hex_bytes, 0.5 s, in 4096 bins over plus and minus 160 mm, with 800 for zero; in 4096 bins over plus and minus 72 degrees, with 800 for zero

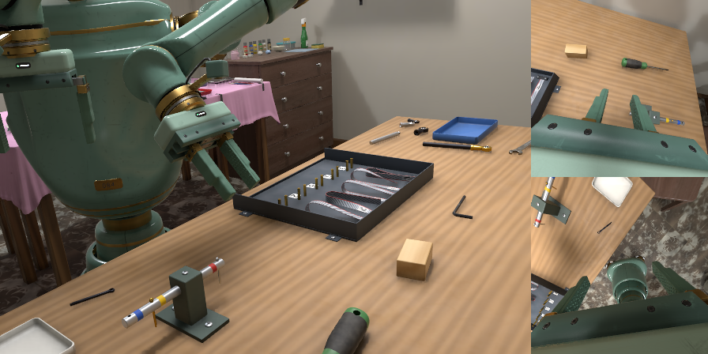R -328 155 655, 0 100 0, -98 0 -17, 110. L -53 223 599, 55 71 -44, -63 0 -78, 40. Camera 379, -2 34 94, 100 7 0

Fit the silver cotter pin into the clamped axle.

done
